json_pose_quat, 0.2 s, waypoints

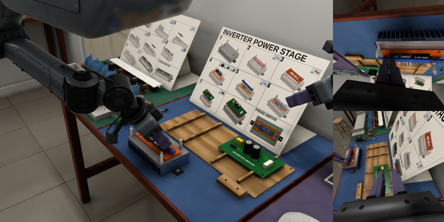R 462 -166 207, 12 76 -64, 99 -16 0, 22. L 219 67 85, 51 -23 -83, 41 91 0, 8. Base. Camera -281 -431 601, 62 60 -51, 70 -72 -1
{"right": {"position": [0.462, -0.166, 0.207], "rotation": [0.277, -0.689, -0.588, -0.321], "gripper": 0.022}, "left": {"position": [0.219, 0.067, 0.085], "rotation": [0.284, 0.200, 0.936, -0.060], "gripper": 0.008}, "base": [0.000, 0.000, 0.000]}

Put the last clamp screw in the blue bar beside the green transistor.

{"right": {"rotation": [0.276, -0.689, -0.588, -0.320]}, "left": {"position": [0.218, 0.068, 0.074], "rotation": [0.273, 0.203, 0.939, -0.056], "gripper": 0.000}}
